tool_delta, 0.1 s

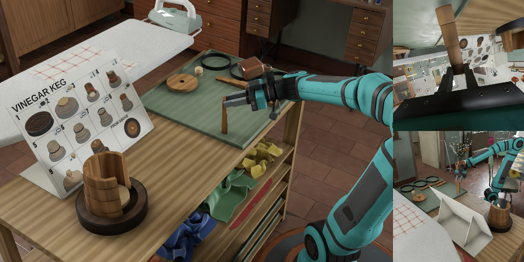R 101 800 1228, -96 28 4, -4 0 -100, 25. Camera 938, 0 60 80, 100 0 0

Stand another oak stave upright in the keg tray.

R507499501500501500489
